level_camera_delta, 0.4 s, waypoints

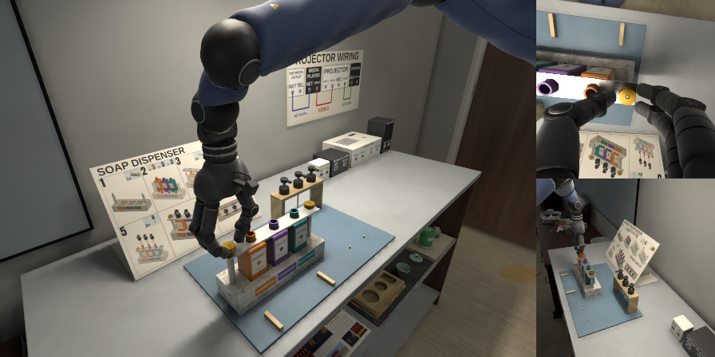R -89 350 465, 0 100 0, -72 -1 -70, 28, tips 0 -26 176, 15 25 178, -15 25 178. Base. Camera 1341, -1 42 91, 100 3 0

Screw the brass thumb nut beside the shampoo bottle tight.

R498500500500410500499t500500500i500499500m500500500 B500500500
